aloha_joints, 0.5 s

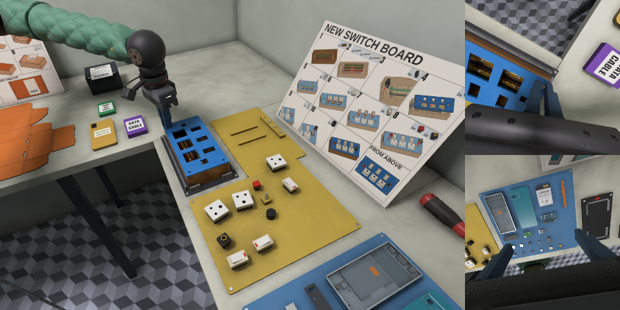R joints 92 60 -83 113 -86 97 -126, 703 -313 234, 0 0 -100, 0 -100 0, 110. L joints 71 82 -82 132 -100 84 66, 531 413 59, 0 0 -100, -27 96 0, 8. Torso joints 614. Base. Camera 459 -242 489, 28 69 -67, 90 -42 -6
[1.246, 1.428, -1.431, 2.307, -1.737, 1.460, 1.155, 0.07, 1.614, 1.045, -1.453, 1.978, -1.493, 1.701, -2.201, 1.00, 0.614, 0.000, 0.000, 0.000]

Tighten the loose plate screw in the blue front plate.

[1.263, 1.427, -1.452, 2.305, -1.735, 1.462, 0.059, 0.00, 1.614, 1.045, -1.453, 1.979, -1.493, 1.701, -2.201, 1.00, 0.615, 0.000, 0.000, 0.000]
